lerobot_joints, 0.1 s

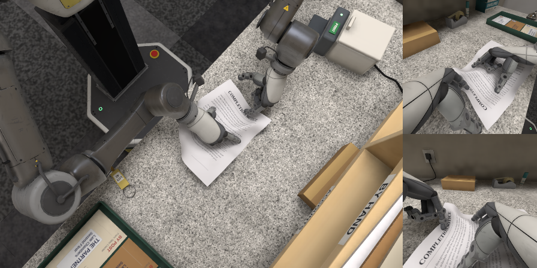R joints 50 38 -101 114 -8 -67 146, 510 -2 16, 11 51 -85, 96 -26 -3, 71, tips 9 -9 133, 16 111 135, 7 47 80, -11 44 71. L joints 81 50 -118 112 75 -17 63, 496 95 42, -57 -23 -79, -76 51 40, 56, tips 11 -2 134, 16 -101 136, 7 -47 80, -11 -43 72. Torso joints 851. Camera 623 -233 953, -15 17 -97, 75 66 -1
{"right_j1.pos": 49.6, "right_j2.pos": 38.4, "right_j3.pos": -100.6, "right_j4.pos": 113.9, "right_j5.pos": -7.9, "right_j6.pos": -66.8, "right_j7.pos": 146.3, "right_grip.pos": 69, "right_thumb_x.pos": 9.0, "right_thumb_y.pos": -8.6, "right_thumb_z.pos": 133.4, "right_index_x.pos": 16.3, "right_index_y.pos": 110.8, "right_index_z.pos": 134.7, "right_middle_x.pos": 7.1, "right_middle_y.pos": 47.2, "right_middle_z.pos": 80.4, "right_ring_x.pos": -10.7, "right_ring_y.pos": 43.6, "right_ring_z.pos": 71.2, "left_j1.pos": 80.6, "left_j2.pos": 49.6, "left_j3.pos": -118.3, "left_j4.pos": 112.0, "left_j5.pos": 75.4, "left_j6.pos": -16.7, "left_j7.pos": 62.9, "left_grip.pos": 54, "left_thumb_x.pos": 10.6, "left_thumb_y.pos": -1.7, "left_thumb_z.pos": 133.9, "left_index_x.pos": 16.2, "left_index_y.pos": -100.7, "left_index_z.pos": 135.6, "left_middle_x.pos": 6.7, "left_middle_y.pos": -46.9, "left_middle_z.pos": 80.3, "left_ring_x.pos": -10.8, "left_ring_y.pos": -43.3, "left_ring_z.pos": 71.6, "t1.pos": 851.2}

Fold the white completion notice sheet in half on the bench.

{"right_j1.pos": 49.6, "right_j2.pos": 38.5, "right_j3.pos": -100.6, "right_j4.pos": 113.9, "right_j5.pos": -7.9, "right_j6.pos": -66.4, "right_j7.pos": 146.3, "right_grip.pos": 69, "right_thumb_x.pos": 9.1, "right_thumb_y.pos": -8.9, "right_thumb_z.pos": 133.4, "right_index_x.pos": 16.2, "right_index_y.pos": 110.7, "right_index_z.pos": 134.4, "right_middle_x.pos": 7.1, "right_middle_y.pos": 47.3, "right_middle_z.pos": 80.5, "right_ring_x.pos": -10.7, "right_ring_y.pos": 43.0, "right_ring_z.pos": 70.9, "left_j1.pos": 79.7, "left_j2.pos": 49.0, "left_j3.pos": -118.2, "left_j4.pos": 111.1, "left_j5.pos": 75.0, "left_j6.pos": -16.5, "left_j7.pos": 62.8, "left_grip.pos": 54, "left_thumb_x.pos": 10.2, "left_thumb_y.pos": -1.9, "left_thumb_z.pos": 133.9, "left_index_x.pos": 16.1, "left_index_y.pos": -101.1, "left_index_z.pos": 135.6, "left_middle_x.pos": 6.5, "left_middle_y.pos": -46.9, "left_middle_z.pos": 80.5, "left_ring_x.pos": -10.6, "left_ring_y.pos": -43.2, "left_ring_z.pos": 71.1, "t1.pos": 851.2}
